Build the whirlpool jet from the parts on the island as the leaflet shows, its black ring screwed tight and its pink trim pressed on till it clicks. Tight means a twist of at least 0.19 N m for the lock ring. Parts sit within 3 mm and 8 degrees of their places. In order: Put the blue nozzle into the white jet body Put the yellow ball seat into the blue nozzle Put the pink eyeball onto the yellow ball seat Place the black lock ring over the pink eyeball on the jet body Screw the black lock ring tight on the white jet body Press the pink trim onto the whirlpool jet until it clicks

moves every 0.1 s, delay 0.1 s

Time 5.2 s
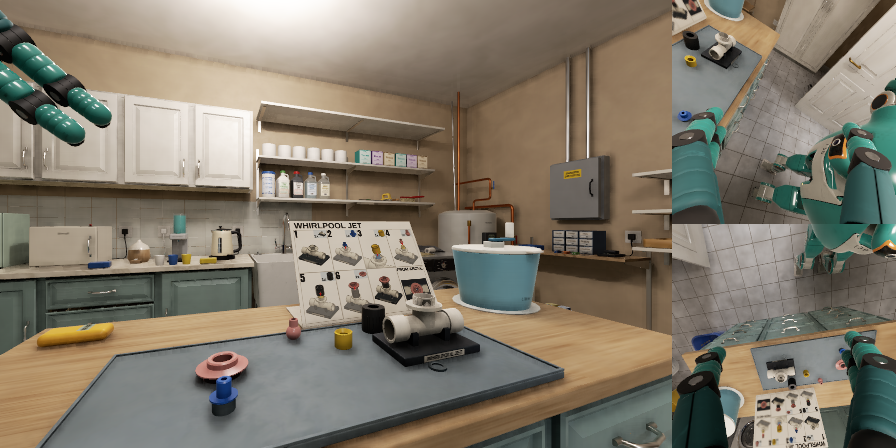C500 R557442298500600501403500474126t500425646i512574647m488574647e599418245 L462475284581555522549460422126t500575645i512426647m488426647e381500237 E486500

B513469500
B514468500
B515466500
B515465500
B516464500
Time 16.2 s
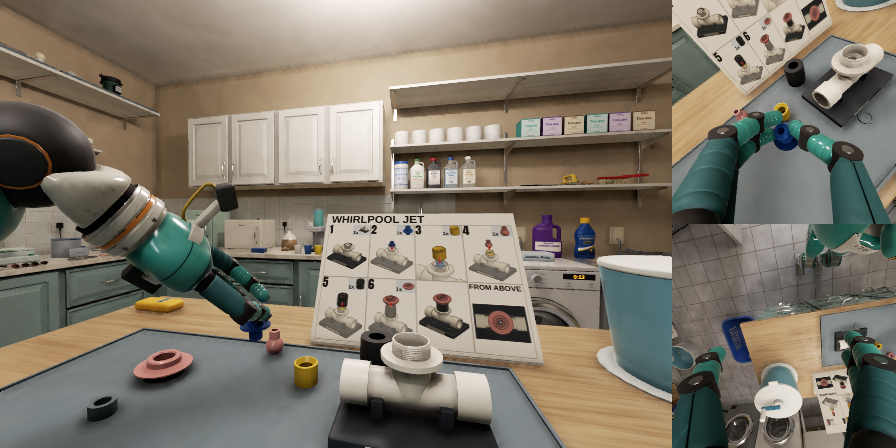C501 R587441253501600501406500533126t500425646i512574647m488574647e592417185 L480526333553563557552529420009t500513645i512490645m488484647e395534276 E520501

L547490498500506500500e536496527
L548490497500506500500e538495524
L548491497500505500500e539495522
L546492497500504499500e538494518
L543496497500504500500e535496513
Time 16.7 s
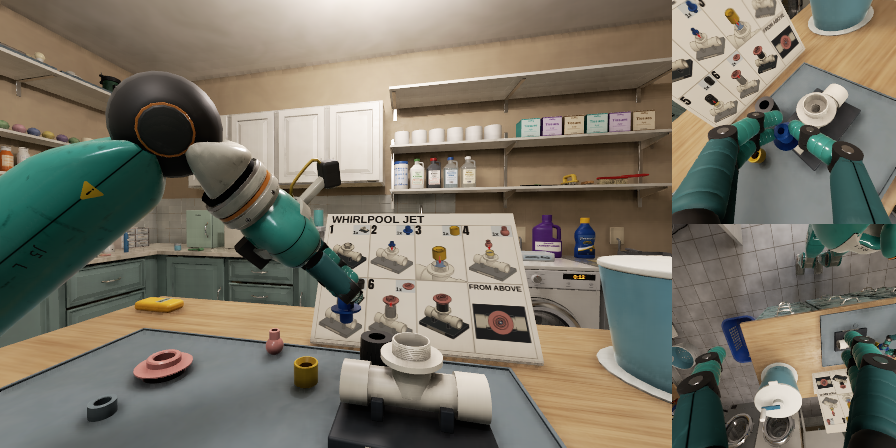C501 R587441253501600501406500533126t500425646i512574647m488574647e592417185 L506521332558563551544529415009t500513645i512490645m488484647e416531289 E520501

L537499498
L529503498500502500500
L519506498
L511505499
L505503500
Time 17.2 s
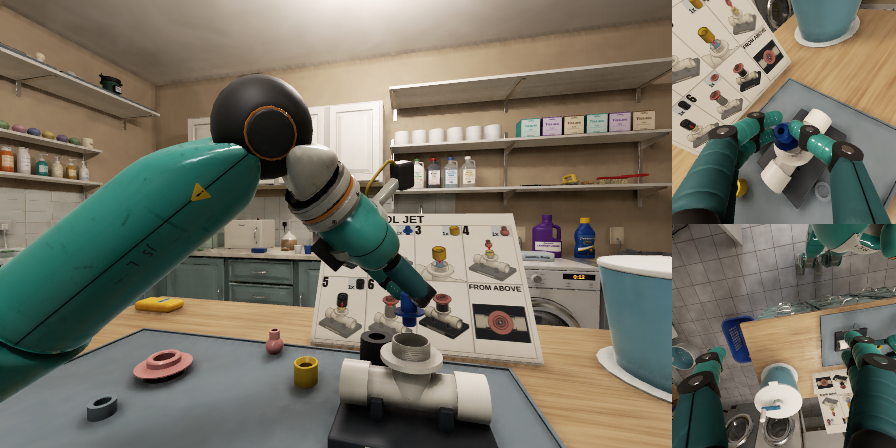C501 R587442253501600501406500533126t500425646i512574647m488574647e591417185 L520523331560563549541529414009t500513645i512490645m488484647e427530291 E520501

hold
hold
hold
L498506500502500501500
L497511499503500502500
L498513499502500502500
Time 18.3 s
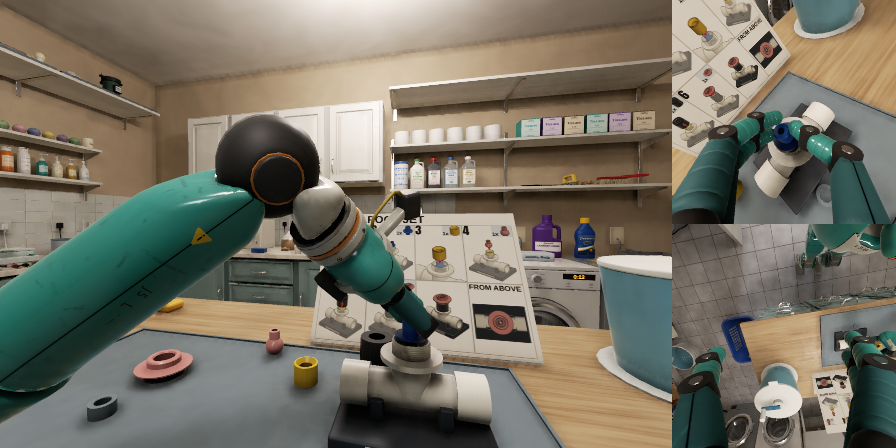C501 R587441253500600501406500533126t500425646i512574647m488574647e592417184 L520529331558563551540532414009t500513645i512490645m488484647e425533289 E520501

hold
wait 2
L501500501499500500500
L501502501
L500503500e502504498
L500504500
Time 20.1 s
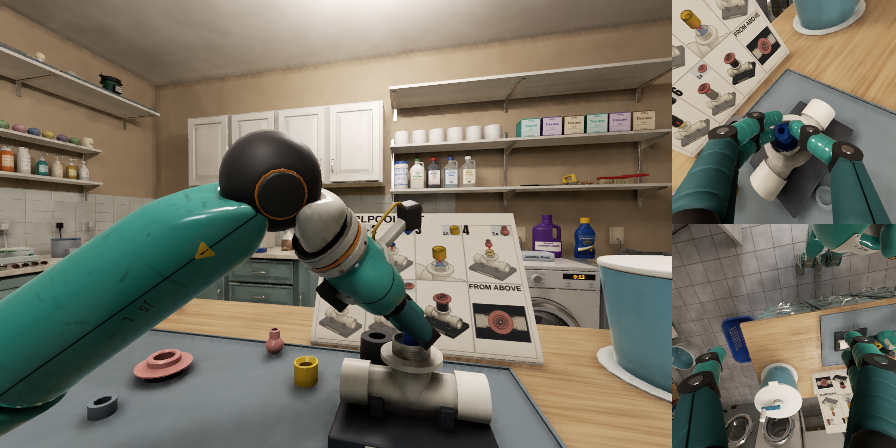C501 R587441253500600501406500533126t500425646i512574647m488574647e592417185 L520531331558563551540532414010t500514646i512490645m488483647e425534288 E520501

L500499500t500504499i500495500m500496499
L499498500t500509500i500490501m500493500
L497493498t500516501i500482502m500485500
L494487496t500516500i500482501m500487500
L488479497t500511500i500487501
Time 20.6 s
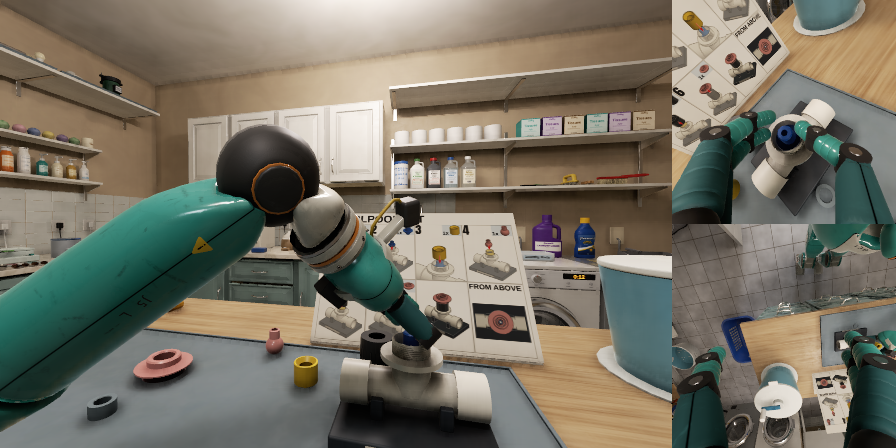C501 R587441253500600501406500533126t500425646i512574647m488574647e592417185 L519529330559563551540532414034t500526646i512477646m488473647e424533289 E520501

L481473500499498499500i500493500
L471474510499497497500e484492502
L463483519499497496500e475496497
L461502522498496496500e469504488
L463520523498496496500e469513480
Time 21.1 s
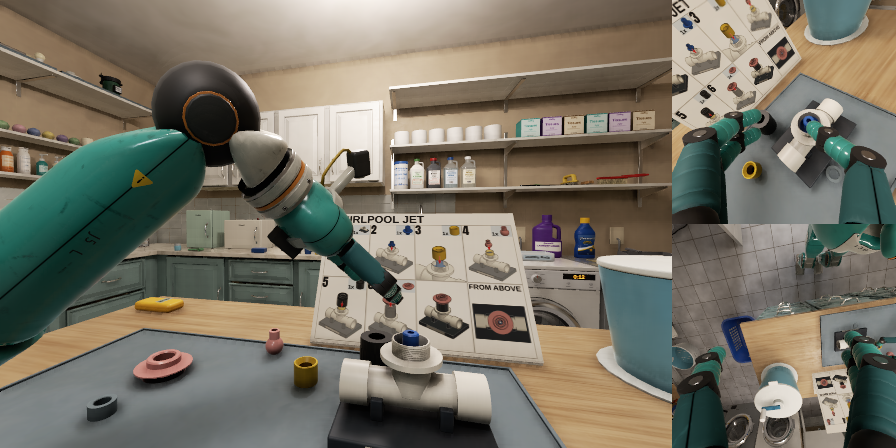C501 R587441253500600501406500533126t500425646i512574647m488574647e592417185 L505518336559561552545528416050t500534645i512467646m488467647e413530288 E520501

L469533521499496496500e472518474
L474542518499496496500e477520471
L478541517499496496500e483518473
L482539518499496497500e489515478
L488534518500497498500e496511485
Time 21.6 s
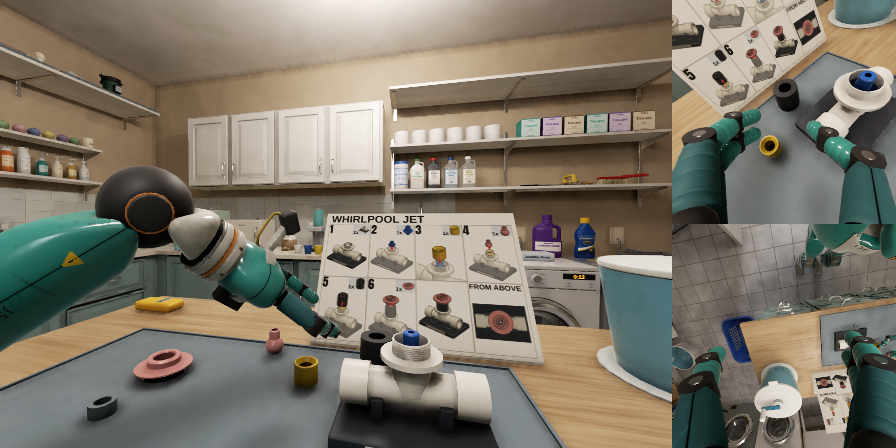C501 R587441253500600501406500533126t500425646i512574647m488574647e592417185 L490538346560559555554522418050t500534645i512467646m488467647e402540274 E520501

L493525517500498498500
L497516513
L500510509
L501505505
hold
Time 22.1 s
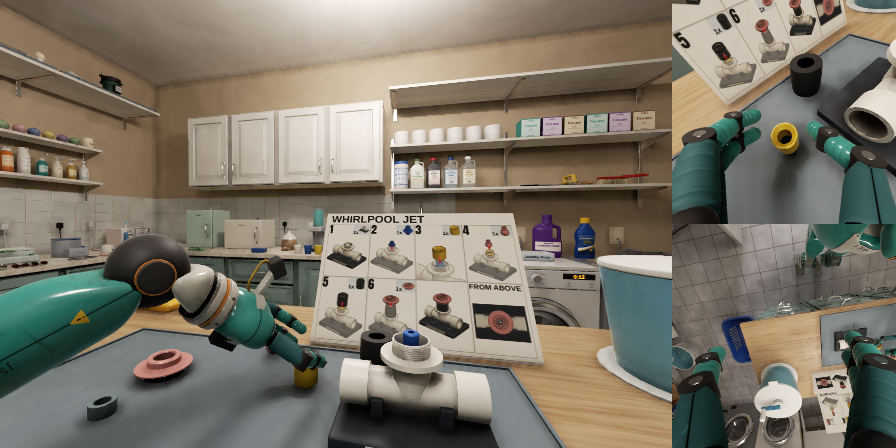C501 R587441253500600501406500533126t500425646i512574647m488574647e592417185 L487548354560557556556520420050t500534645i512467646m488467647e403541273 E520501

L500500500
hold
L500500500
L500504500500499500500
L501508500
L501510500
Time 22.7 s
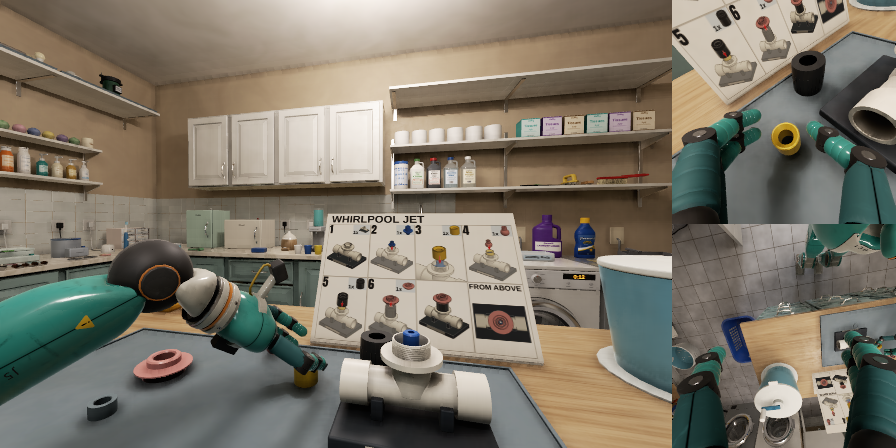C501 R587441253500600501406500533126t500425646i512574647m488574647e592417185 L487550354559557557557520420050t500534645i512467646m488467647e403542272 E520501

L500510500
L500507500
L500504500
hold
hold
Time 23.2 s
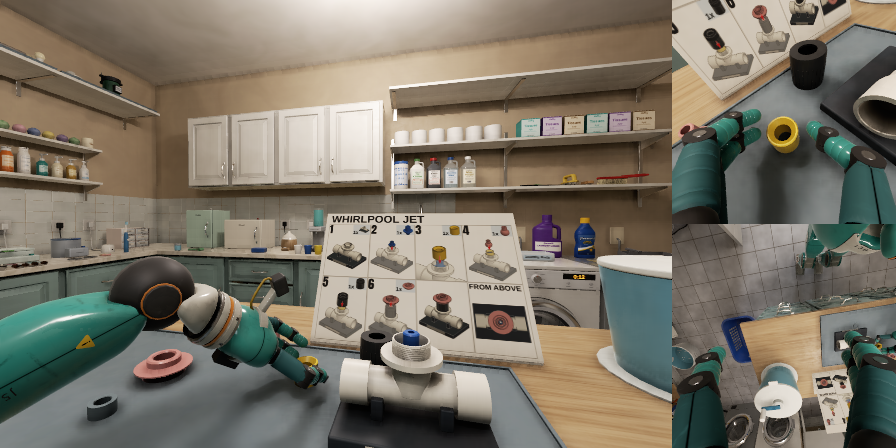C501 R587441253501600501406500533126t500425646i512574647m488574647e592417185 L487553354559557557557520420050t500534645i512467646m488467647e403543271 E520501

hold
Lt500492500i500508500m500508500
Lt500488500i500512500m500512500
Lt500488500i500512500m500512500
Lt500498500i500502500m500502500
Lt500495499i500503499m500504499
Lt500494498i500503499m500505498
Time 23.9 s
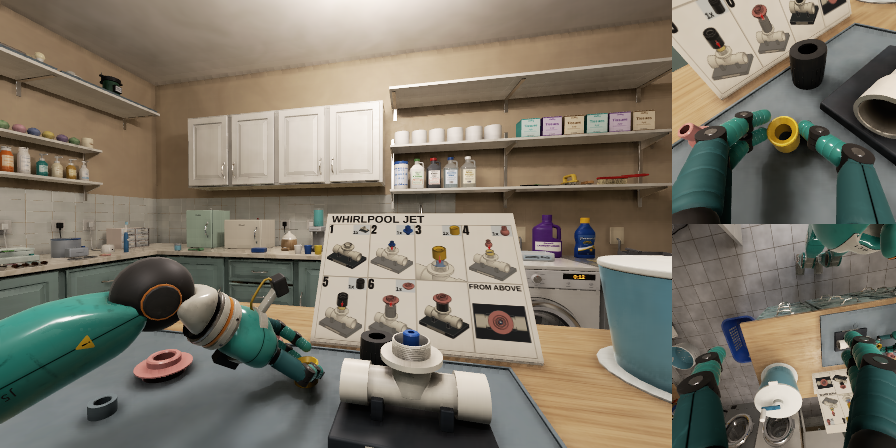C501 R587441253500600501406500533126t500425646i512574647m488574647e592417185 L487553354559557557557520420031t500525646i512477647m488475647e403543271 E520501

Lt500493498i500505499m500506498
Lm500507498
hold
hold
L500493500
L501484500
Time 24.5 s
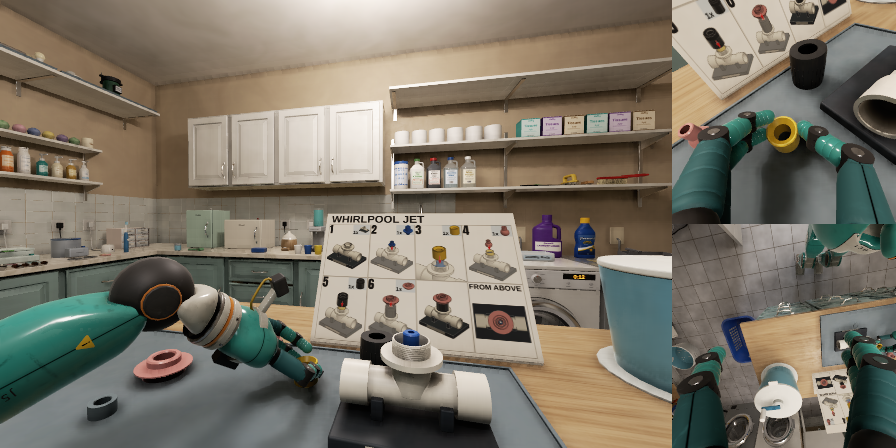C501 R587441253500600501406500533126t500425646i512574647m488574647e592417185 L487552354559557557557520420027t500522645i512482645m488475647e403543271 E520501

L504474498
L509468494499501500500e506492513
L519464487499502500500e513493515
L528463481500502500500e518493517
L533467477500503500500e522493517
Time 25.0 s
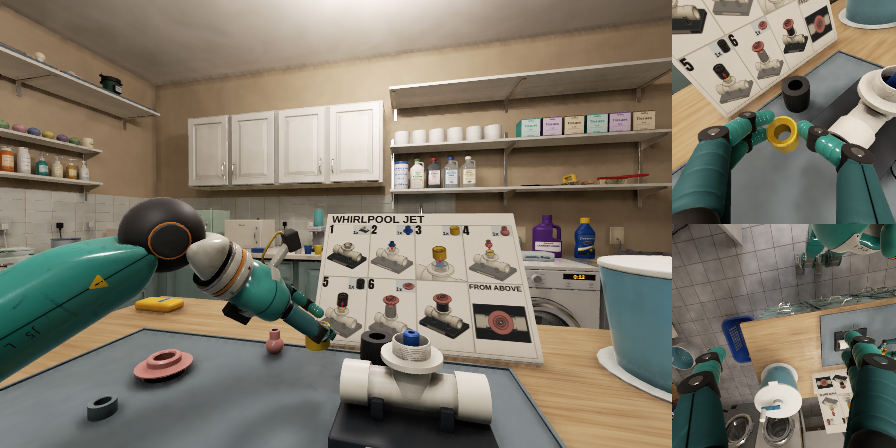C501 R587441253501600501406500533126t500425646i512574647m488574647e592417184 L495535349560558555555520419027t500522645i512482645m488475647e408539279 E520501

L536472475500503500500e526494517
L537476474500503500500e528495515
L536480475500503500500e529495513
L532487479500502500500
L526496482
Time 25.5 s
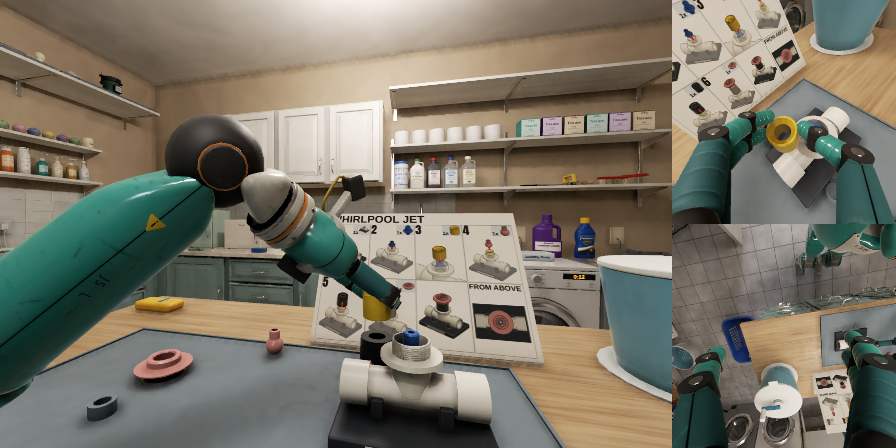C501 R587441253501600501406500533126t500425646i512574647m488574647e591417185 L514523335563558552551520416027t500522645i512482645m488475646e423536286 E520501

L517502487500501500500
L511505493
L505503497500501499500
hold
hold
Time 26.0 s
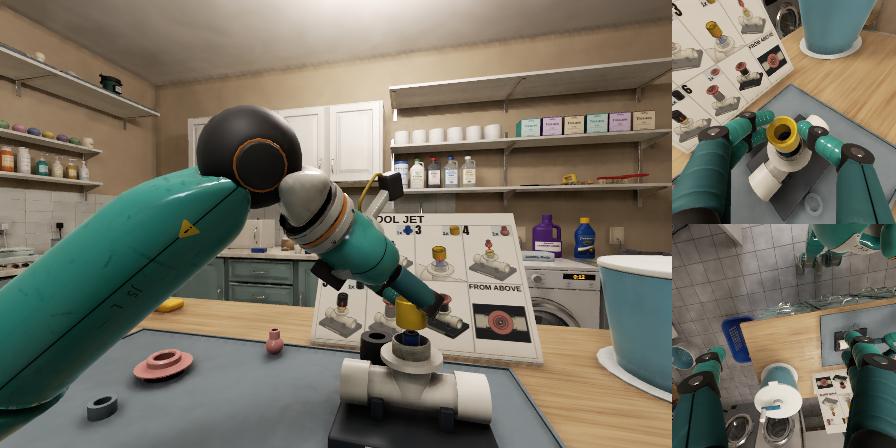C501 R587441253501600501406500533126t500425646i512574647m488574647e592417185 L520524331564557551550520416027t500522645i512482645m488475646e426537286 E520501

hold
L500501500500500501500
L500501500500500502500
L500501500501500503500
L500503500
L500505500
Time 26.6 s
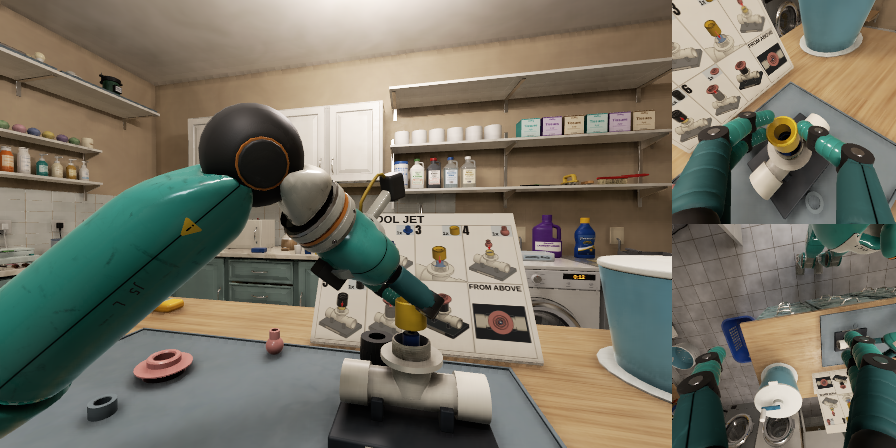C501 R587441253501600501406500533126t500425646i512574647m488574647e592417185 L520524331562559552549522416027t500522645i512482645m488475646e427536287 E520501

L500505500
L500505500
L500505500
L500505500
L500505500
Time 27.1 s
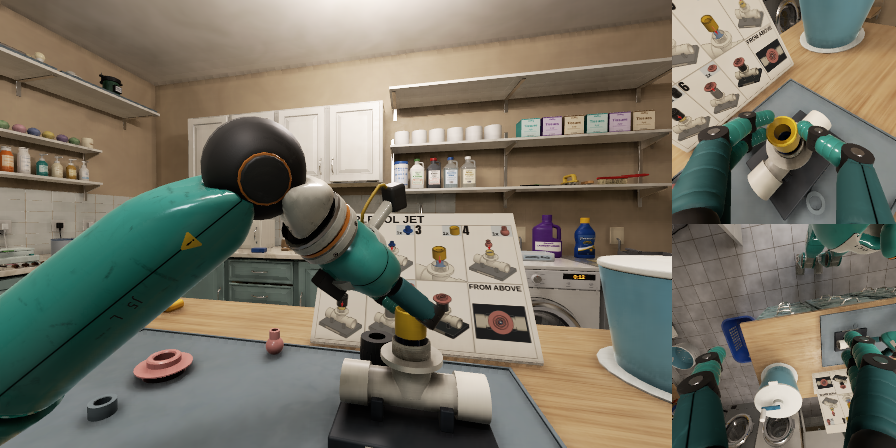C501 R587441253500600501406500533126t500425646i512574647m488574647e592417185 L520527331562559552549522416027t500522645i512482645m488475646e426537285 E520501

L500505500
L500505500e501505496
L500505500
L500505500
L500504500
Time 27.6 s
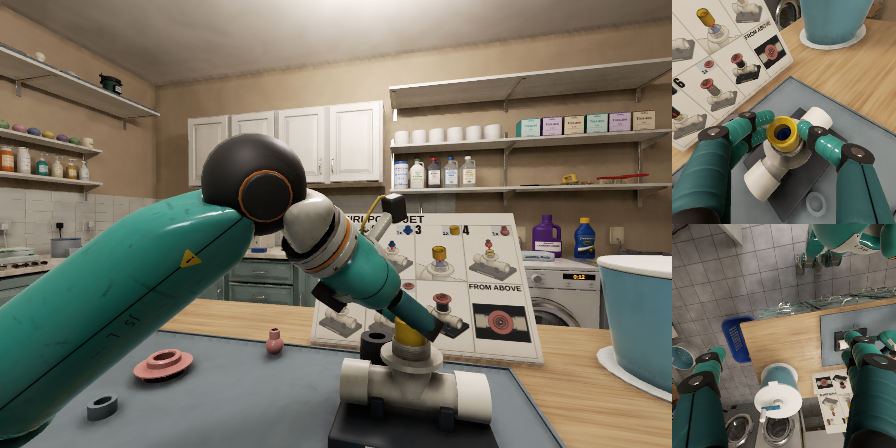C501 R587441253500600501406500533126t500425646i512574647m488574647e592417185 L520530331562559552549522416027t500522645i512482645m488475646e426539284 E520501

L500504500
L500503500
L500502500
hold
hold
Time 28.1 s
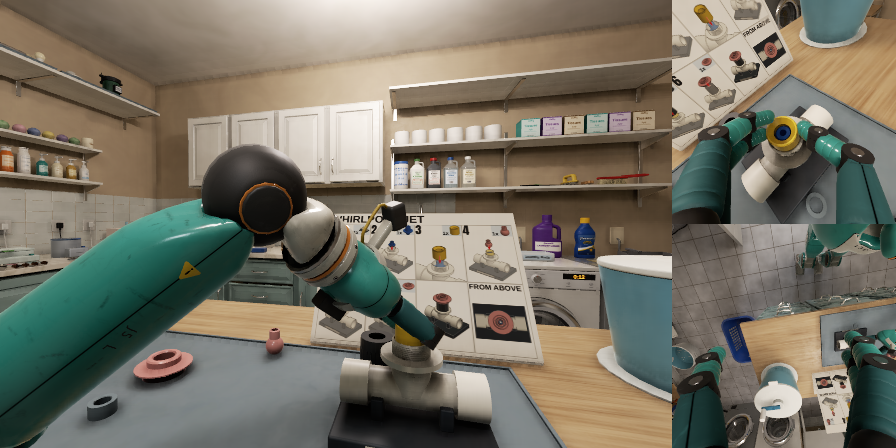C501 R587441253500600501406500533126t500425646i512574647m488574647e592417185 L520531331562559552549522416027t500522645i512482645m488475647e425539283 E520501

L500500500t500498499m500504499
Lt500501500m500501500
Lt500502500i500498500m500498500
Lt500503500i500497500m500497500
L500499500t500504500i500495500m500496500
L500498500t500508500i500489500m500492500
L497493498t500508500i500489501m500495500
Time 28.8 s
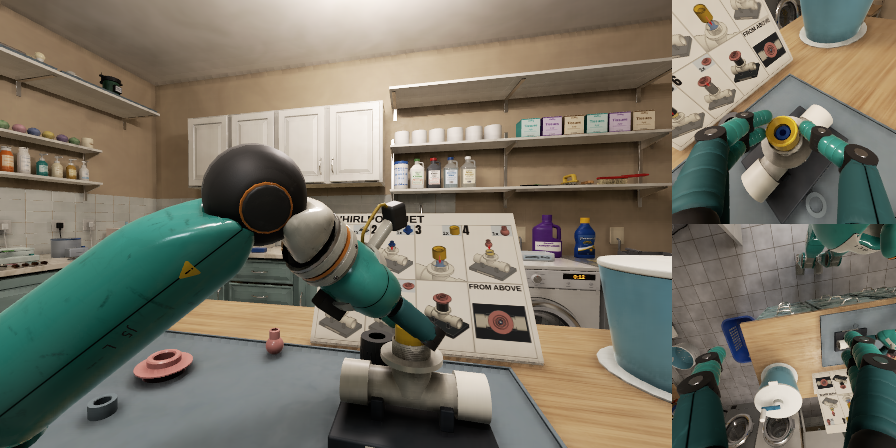C501 R587441253501600501406500533126t500425646i512574647m488574647e592417185 L520531331562559552549522416037t500528645i512477646m488471647e425539283 E520501

L493488497i500491501
L484484501500499500500
L475485508500498501500
L467494519501498502500e478495500
L463505529500497502500i500499500e474498495
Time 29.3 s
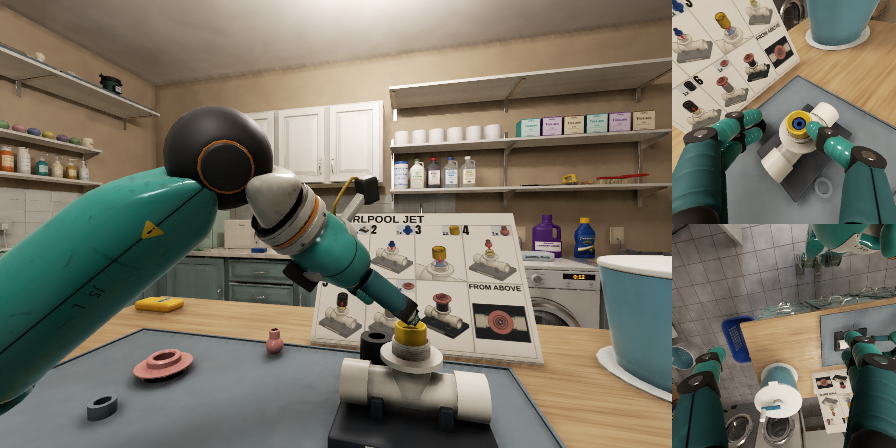C501 R587441253500600501406500533126t500425646i512574647m488574647e592417185 L509525335560559554551524417048t500533645i512468646m488468647e418536285 E520501

L462512533500497502500e473498493
L463513533501497502500
L463515533501496502500
L463515533500496502500
L463515533500496502500e484496495
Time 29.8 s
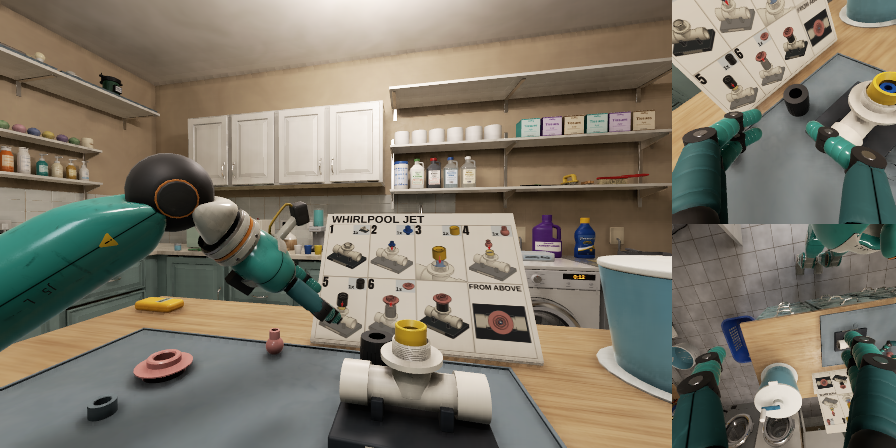C501 R587441253500600501406500533126t500425646i512574647m488574647e592417185 L488532353554561557555526421049t500533645i512468646m488468647e405534282 E520501

L464515534501496503500e488497496
L469516533501496503500e492496499
L473517533500497502500e495496501
L481517529500498501500
L489515524501498501500
